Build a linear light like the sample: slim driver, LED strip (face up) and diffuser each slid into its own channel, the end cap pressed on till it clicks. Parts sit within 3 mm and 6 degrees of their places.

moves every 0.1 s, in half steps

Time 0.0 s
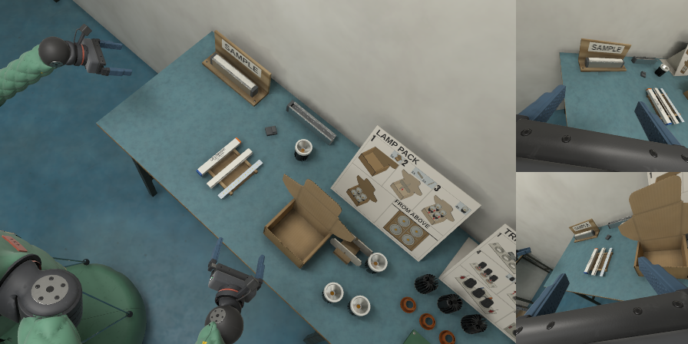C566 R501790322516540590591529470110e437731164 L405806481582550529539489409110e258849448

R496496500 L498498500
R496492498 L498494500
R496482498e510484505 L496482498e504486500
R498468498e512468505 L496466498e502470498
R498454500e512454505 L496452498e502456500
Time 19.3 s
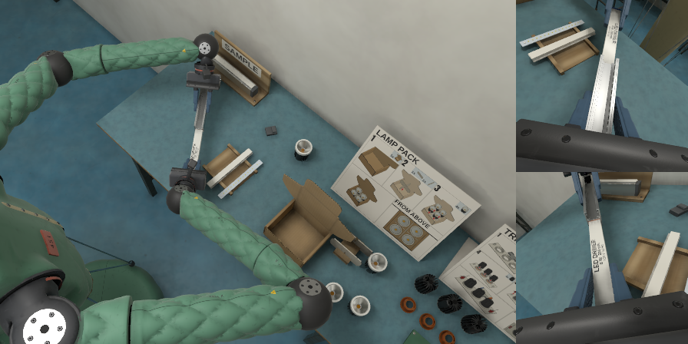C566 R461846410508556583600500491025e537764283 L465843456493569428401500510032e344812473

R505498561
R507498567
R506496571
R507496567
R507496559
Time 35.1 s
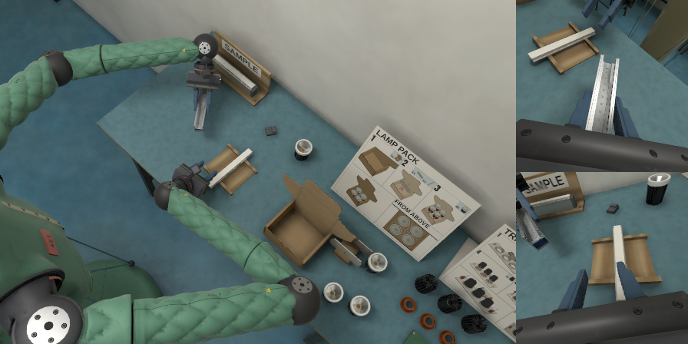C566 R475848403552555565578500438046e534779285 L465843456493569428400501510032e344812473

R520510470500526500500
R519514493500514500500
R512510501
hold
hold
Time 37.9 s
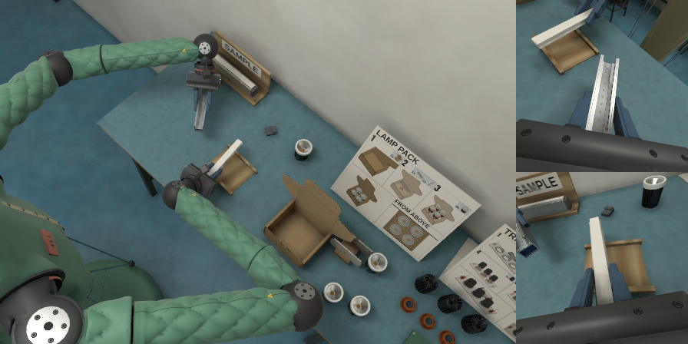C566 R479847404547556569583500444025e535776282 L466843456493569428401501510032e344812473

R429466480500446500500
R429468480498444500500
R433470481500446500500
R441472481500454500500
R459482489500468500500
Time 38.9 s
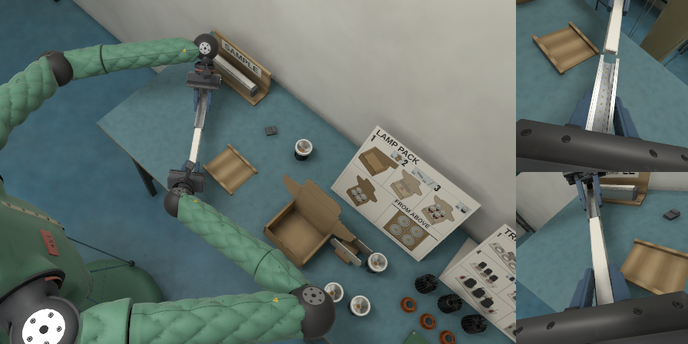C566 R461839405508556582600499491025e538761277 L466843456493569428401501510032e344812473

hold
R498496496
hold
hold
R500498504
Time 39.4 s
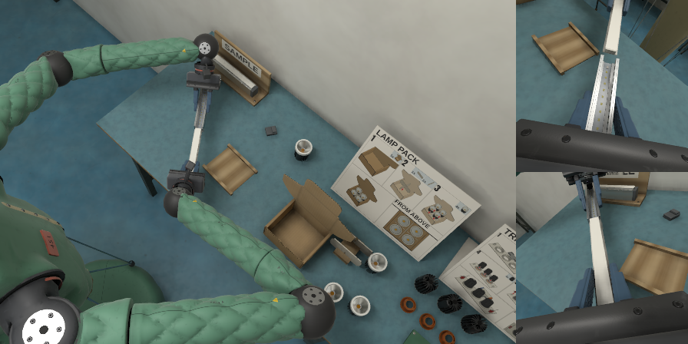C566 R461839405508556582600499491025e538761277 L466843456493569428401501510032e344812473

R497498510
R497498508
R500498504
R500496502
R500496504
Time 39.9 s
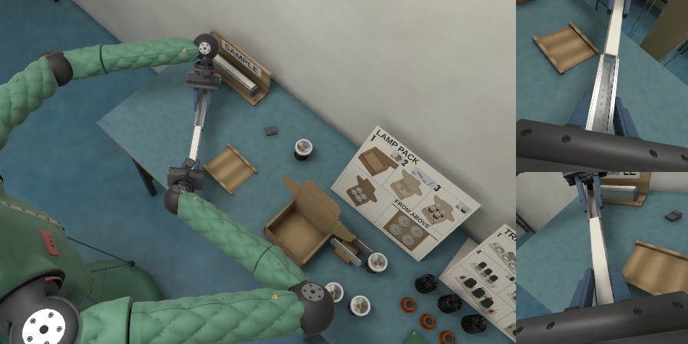C566 R460839407508556582600499491025e538761279 L466843456493569428401501510032e344812473

R500498506
R500498506
hold
hold
hold
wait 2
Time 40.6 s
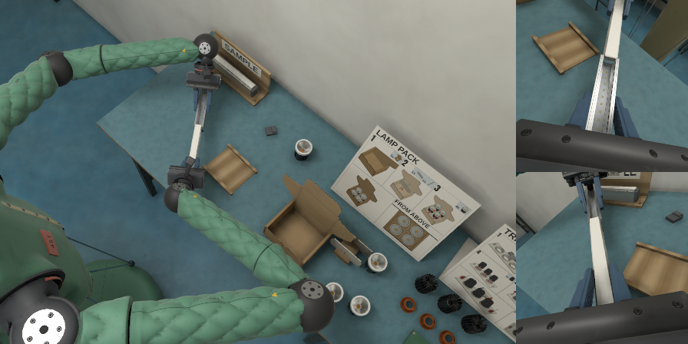C566 R460839408508556582600499491025e538761280 L466843456493569428401501510032e344812473

R502498520
R505498544
R507498565e491488561
R507498569
R506496573
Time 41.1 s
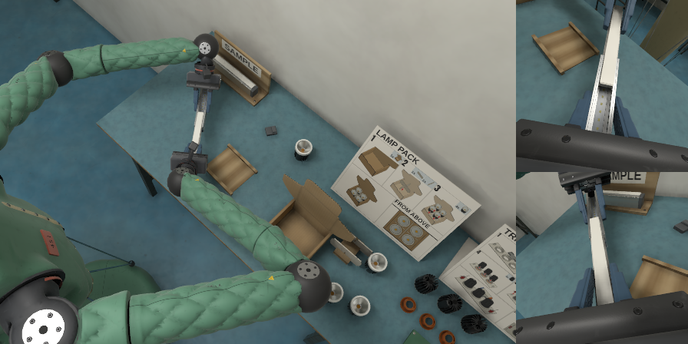C566 R462840422508556582600499491025e536759291 L466843456493569428401500510032e344812473

R507496567
R505496561
R504496548
R503496532
R501496518500500500511
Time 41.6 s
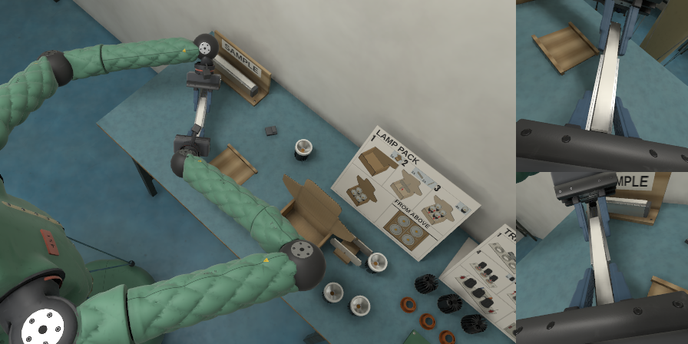C566 R463840436508556582600499491025e533757302 L466843456493569428401501510032e344812473

R500498504
R500498498
hold
R500496494
R498498474
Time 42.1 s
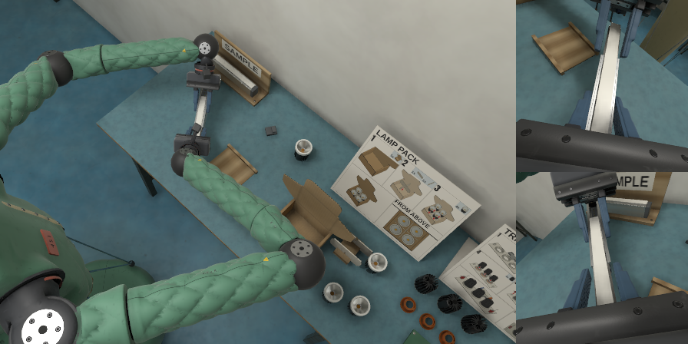C566 R463840436508556582600499491036e533757303 L466843456493569428401501510032e344812473

R494500451502500500500
R492500427504500500500
R492500419506500500500
R494500425
R494500443504500500500
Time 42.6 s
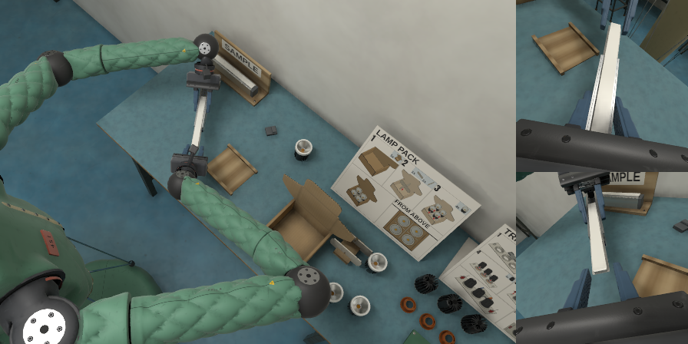C566 R462840418508554584600500491036e536762288 L466843455493569428400501510032e344812473

R495498465
R496500480
hold
hold
R500498498500500500464
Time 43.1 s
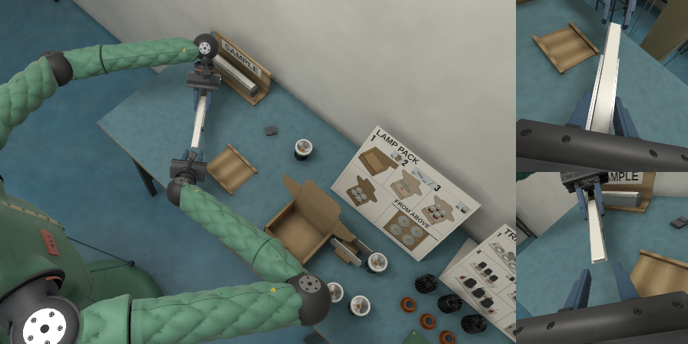C566 R461840415508553584600500491036e537764284 L466843456493569428401501510032e344812473

hold
hold
hold
R500496502
R502496522
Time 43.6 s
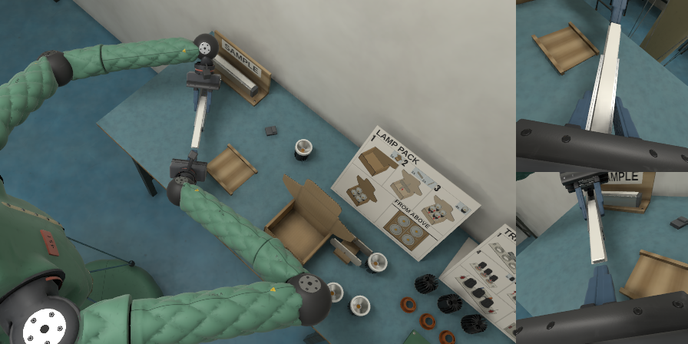C566 R462840416508553584600500490000e537763284 L466843456493569428401501510032e344812473

R504498546
R505498565
R504498573
R505496567
R506496555
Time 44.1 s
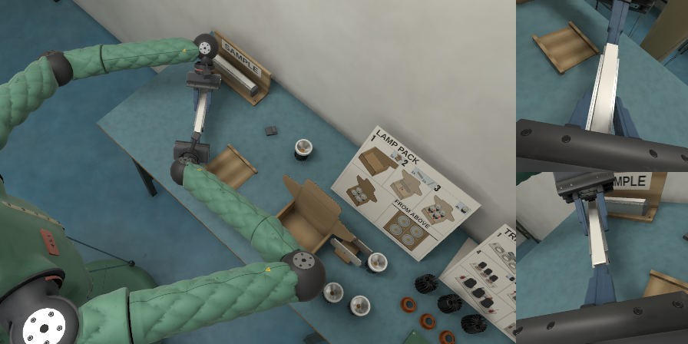C566 R463841433508553584600500491000e534762297 L466843456493569428401501510032e344812473

R505494539
R502496524
R501496510
hold
R500496498
hold
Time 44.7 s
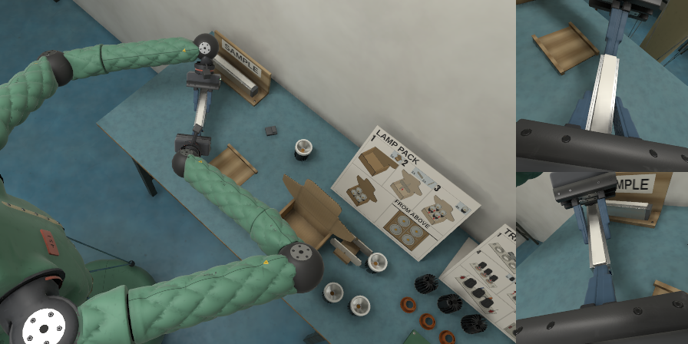C566 R464840438508553584600500491000e533762302 L466843456493569428400501510032e344812473

R498496494
R498496472
R500494452500502500540
R516496451500512500540
R536496471500526500540e503512484
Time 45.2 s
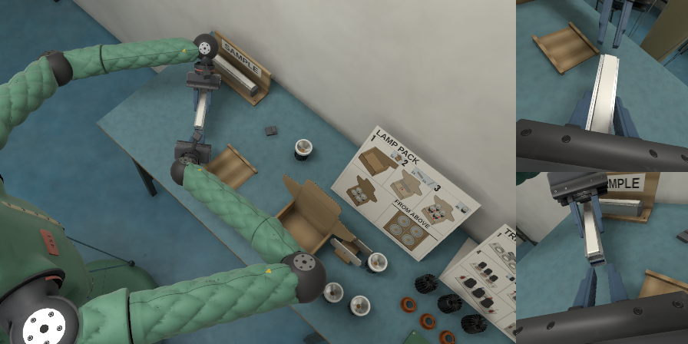C566 R466840430513553584599500485029e535762296 L466843456493569428401501510032e344812473

R560502501500540500535e495518512
R576504524498548500500
R588508535498556502500
R594506535498558502500
R592506531498560500500
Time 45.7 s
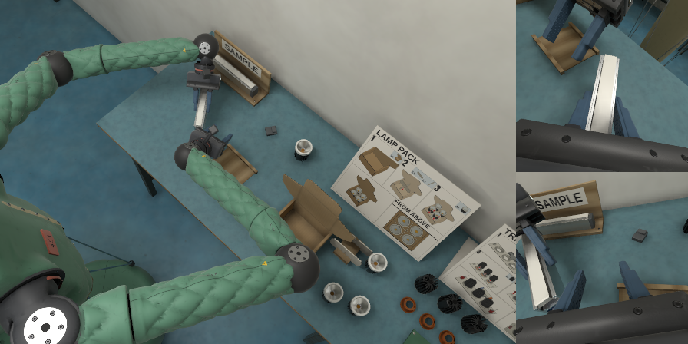C566 R487842437547555569582500443053e532768303 L466843456493569428401500510032e344812473

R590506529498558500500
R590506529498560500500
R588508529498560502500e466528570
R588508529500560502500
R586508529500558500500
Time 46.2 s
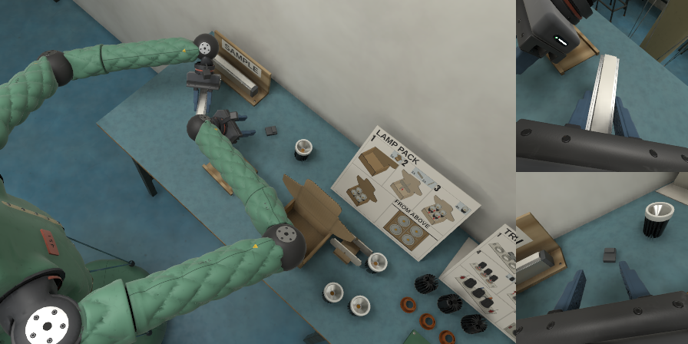C566 R510845445574557535543500410053e525774317 L466843456493569428401501510032e344812473

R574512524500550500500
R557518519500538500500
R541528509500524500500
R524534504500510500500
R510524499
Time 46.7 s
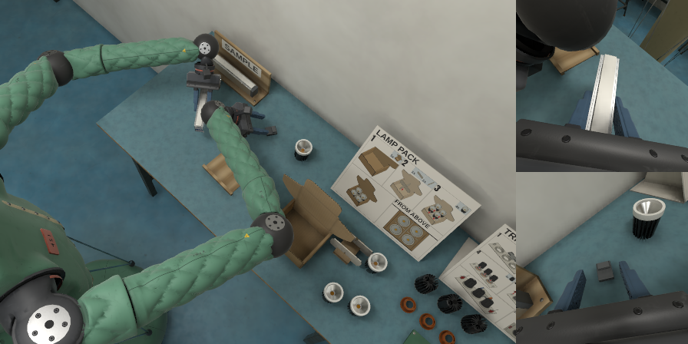C566 R522852449580557516520500402053e519781326 L466843456493569428401501510032e344812473

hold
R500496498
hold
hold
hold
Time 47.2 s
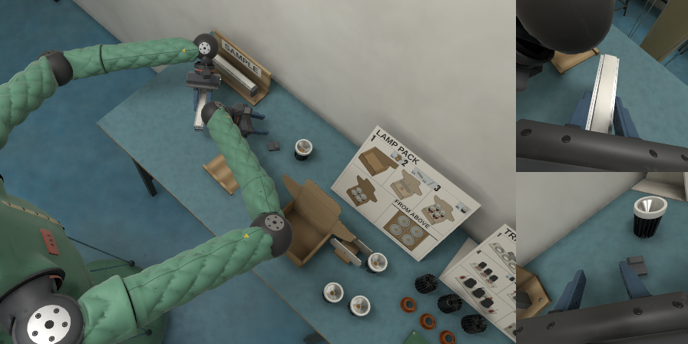C566 R522853450580557516520500402053e518782326 L466843456493569428400501510032e344812473

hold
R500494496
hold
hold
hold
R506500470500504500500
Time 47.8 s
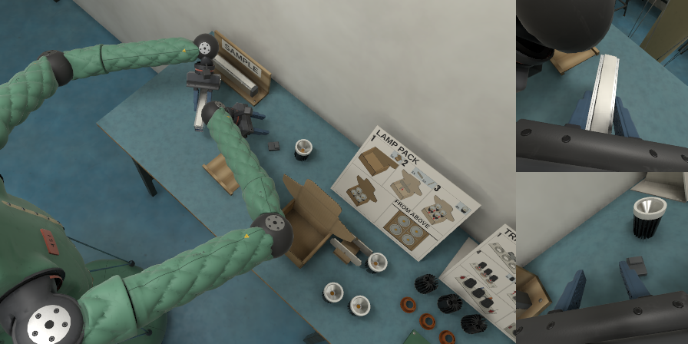C566 R522852449580557516520500402053e519781326 L466843456493569428401501510032e344812473

R514502445500508500500
R520506429500512500500
R519510433500512500500e513508467
R518528453
R520544477500504500500
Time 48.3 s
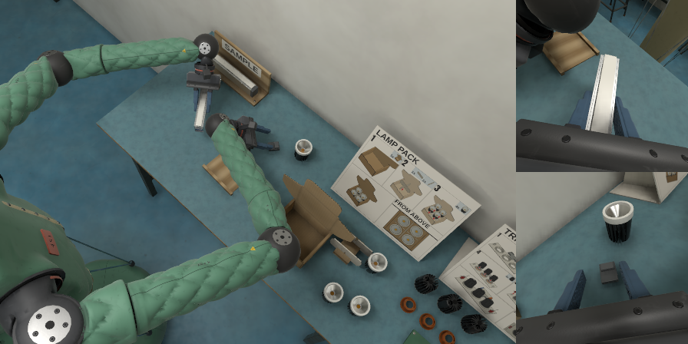C566 R527856435581557510512500401053e523783317 L466843456493569428401501510032e344812473

R521548492
R520536498
R512518499
hold
hold
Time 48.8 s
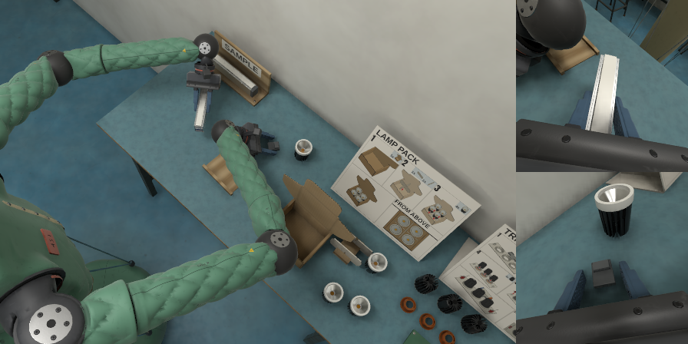C566 R531864435581557509511500401053e522787316 L466843456493569428401501510032e344812473

R498496496500500500460
R500498498500500500460
R500498498500500500460
R498496498500500500468
hold
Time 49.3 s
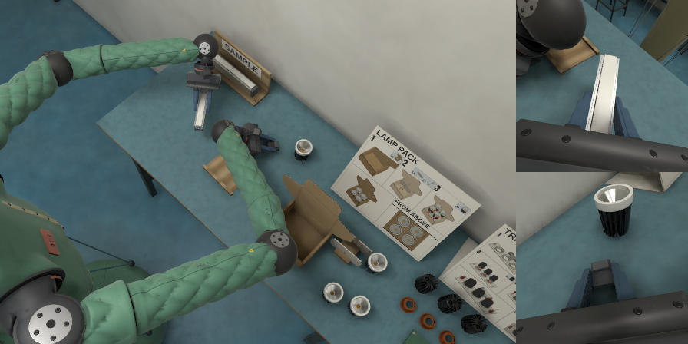C566 R531864435581557509511500401031e522787316 L466843456493569428401501510032e344812473

hold
hold
R500470498
R496444496500498502500
R481440492499494512500
R463456487498488524500
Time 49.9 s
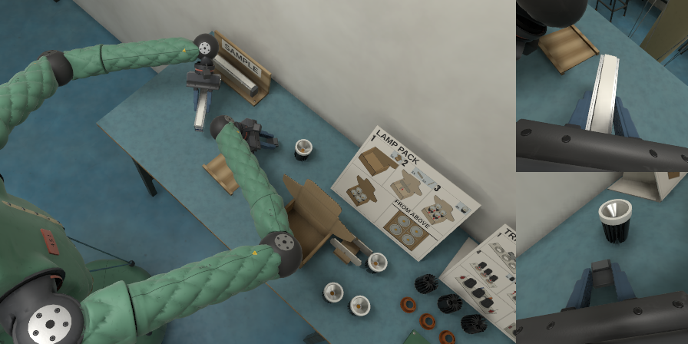C566 R528855434578562511514500401031e524783314 L466843456493569428401501510032e344812473

R443474483495480536500e516486469
R429492480491474543500
R419500480486472549500
R416502477484472551500
R416500475482472549500
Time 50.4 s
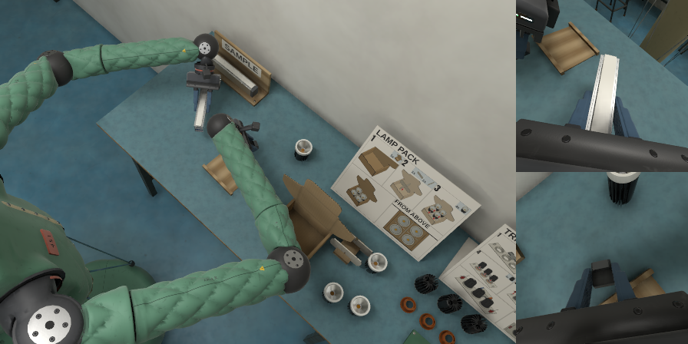C566 R509853429545588517536500407031e528780304 L466843456493569428400501510032e344812473

R416500473480472549500
R414498471478470548500
R416498471476472546500
R418496469472472544500
R416496467470472544500e488512529
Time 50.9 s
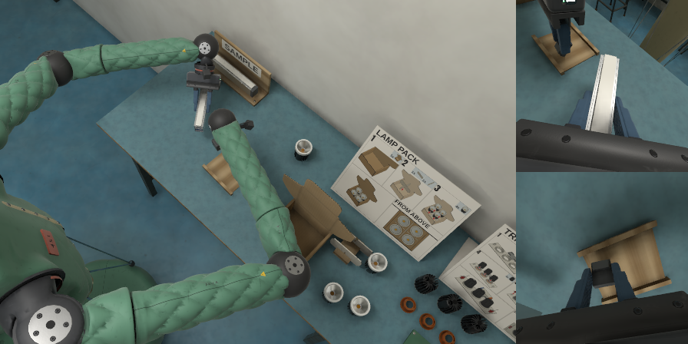C566 R488853422504600503559500419031e529782302 L466843456493569428401501510032e344812473

R418494467469472542500
R416492465465472541500
R418492465463472539500
R422492466463472535500
R428492466463472531500
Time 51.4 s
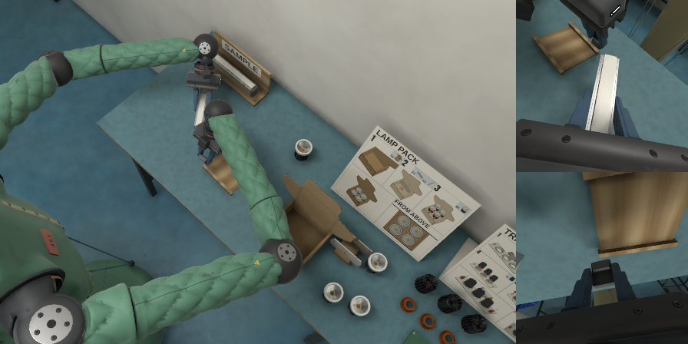C566 R467852414475592469577500437031e524786311 L466843456493569428401501510032e344812473

R438496471468476526500
R456520478476484518500e470526544
R473544484485490511500
R489548491
R496540496498498502517
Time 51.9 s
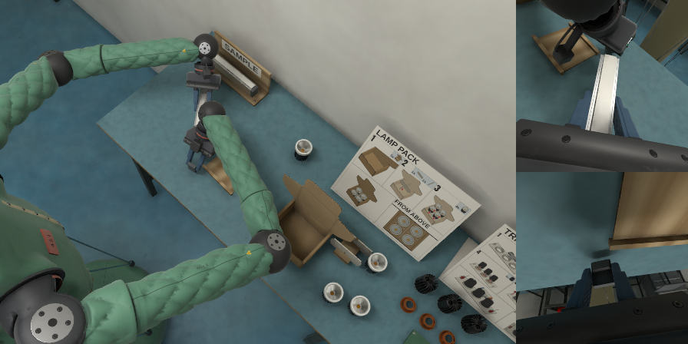C566 R459860410469582452584500446031e518793318 L466843456493569428401501510032e344812473

R500520498
hold
hold
hold
hold
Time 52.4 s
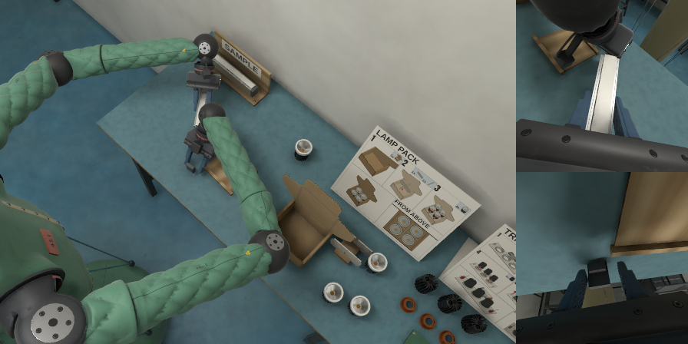C566 R459862410469582452584500446048e518794319 L466843456493569428401501510032e344812473

hold
hold
R498500496513500491500
R498500496525500484500
R498500496536500477500
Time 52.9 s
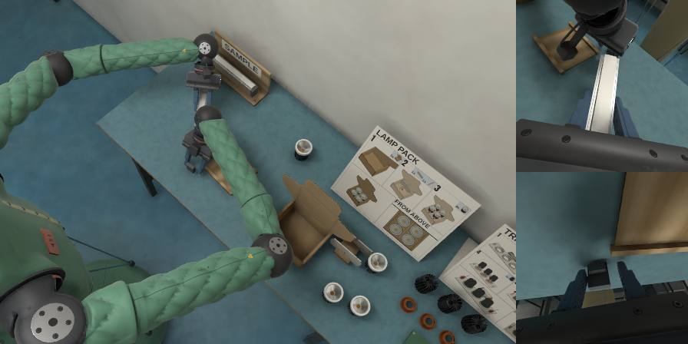C566 R459863410475589462584500446048e519793316 L466843456493569428401501510032e344812473

R500502496542502471500e521484466
R500502496547502470500
R500500498547500470500
R500498498547500470500
R498498498547500468500
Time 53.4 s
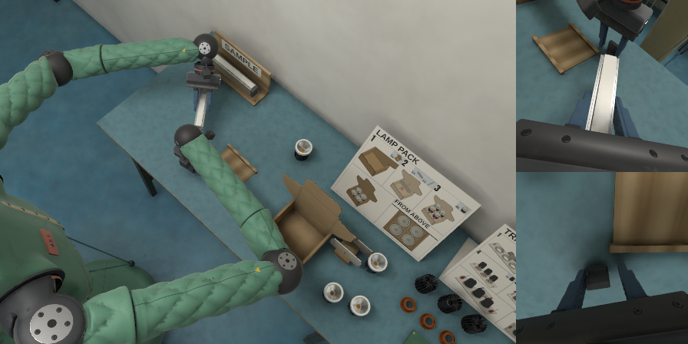C566 R459863410501600502584500445048e525790305 L466843456493569428400501510032e344812473

R500498498547500470500
R498500498549500470500
R500498498549500470500
R498498496547500470500
R498500496547500470500
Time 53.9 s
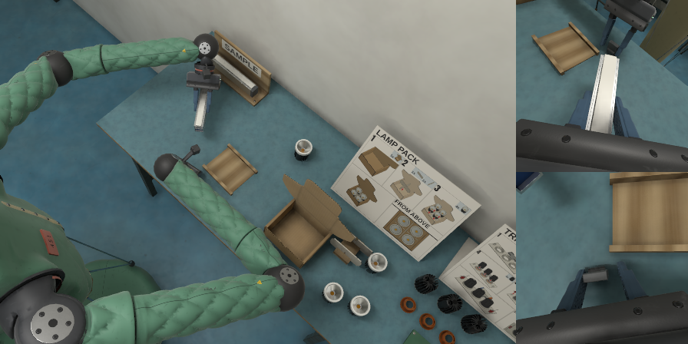C566 R459864410527587542584500445048e527793295 L466843456493569428401501510032e344812473

R498500496547500468500
R498498496547500468500
R498496494547500470500
R496496494538500477500
R498496496525500484500
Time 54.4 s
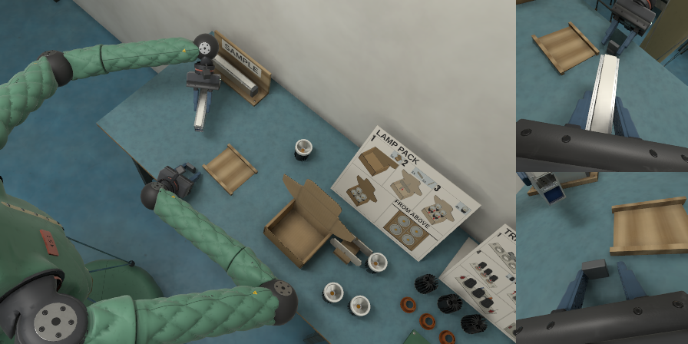C566 R458863409545557569584500445048e523804288 L466843456493569428400501510032e344812473

R500496498515500489500
hold
hold
hold
R500476498500500500506
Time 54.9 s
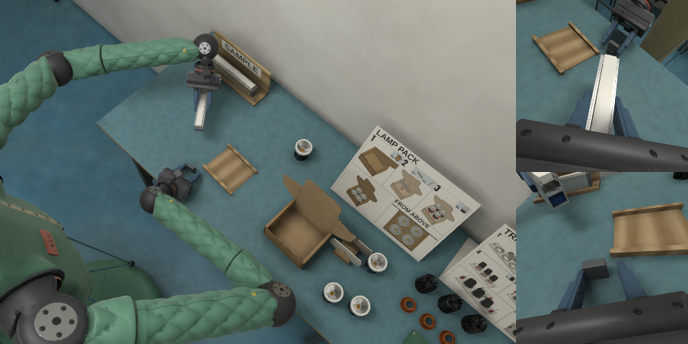C566 R458863409547553571584500445048e523806287 L466843456493569428401501510032e345812473

R498454496
R494444496
R489456491500502500500
R483476489500506500500
R479500486500508500500
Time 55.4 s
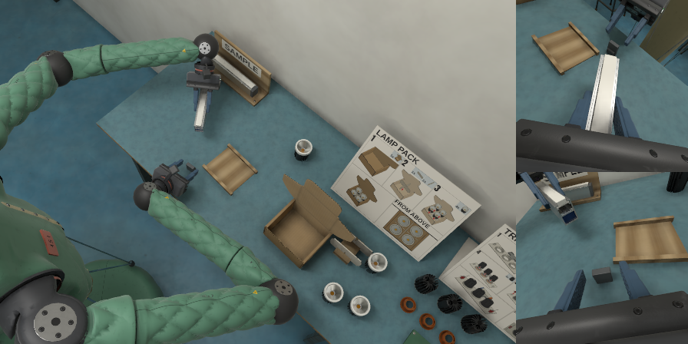C566 R456854408548553570582500443054e524804288 L466843456493569428401501510032e344812473

R489526493500508500500e487522513
R504542504e489516509
R509542511
R509534511
R506518506
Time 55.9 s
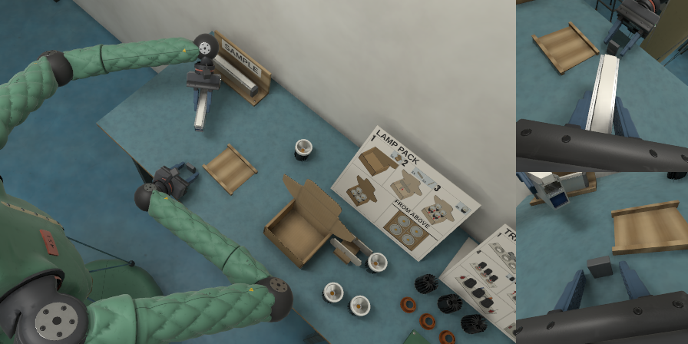C566 R457863410550553568581500441054e521808290 L466843456493569428401500510032e345812473

hold
hold
R498496498500500500460
R500496498500500500460
R500496498500500500460
R500498496500500500460
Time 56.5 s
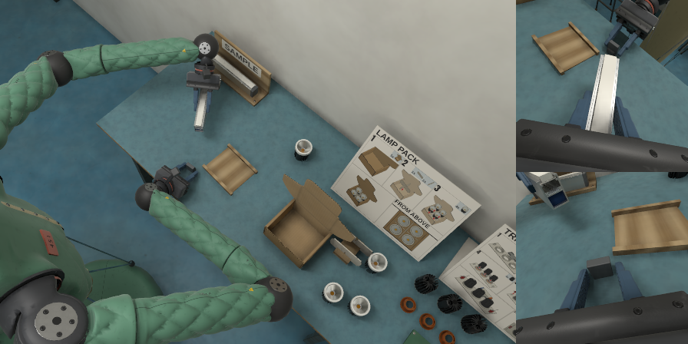C566 R457863410550553568581500441031e521808290 L466843456493569428401501510032e344812473

R498498496500500500469
hold
hold
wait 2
R500472498
R500446502500496500500
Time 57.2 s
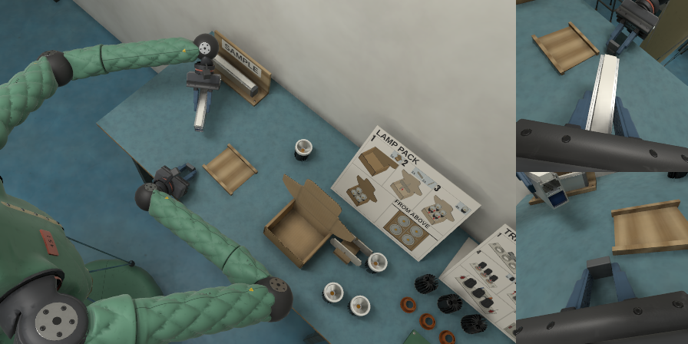C566 R457862410550553568581500441031e521808290 L466843456493569428401501510032e345812473

R505434512500488500500
R510440527502476500500
R517454541502464500500
R520466552500454500500
R520472556498450500500
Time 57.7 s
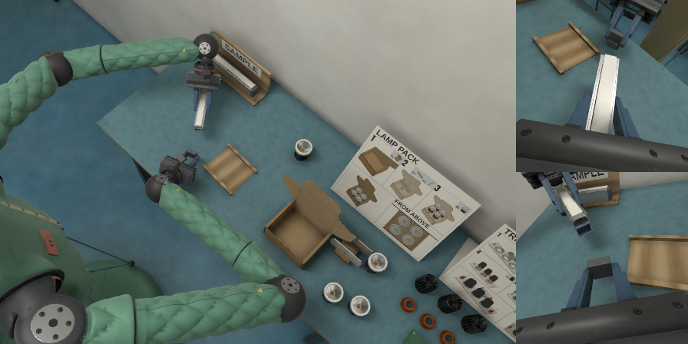C566 R460849418533553578592499462031e528793288 L466843456493569428401501510032e345812473

R518474554498450500500e530412498
R513480543500462500500e522430506
R509484535500476500500
R507490533500488500500
R503494532
